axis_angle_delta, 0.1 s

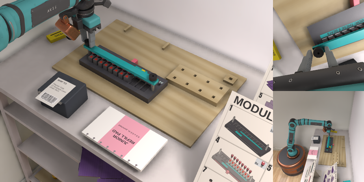R 796 58 923, 0 0 -100, -25 -97 0, 35. Camera -61 -721 1820, 59 39 -71, 55 -84 -1

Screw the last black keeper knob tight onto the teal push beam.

position: 0.0 0.0 0.0; rotation: -0.03 0.11 0.99 0.5; gripper: 3.2
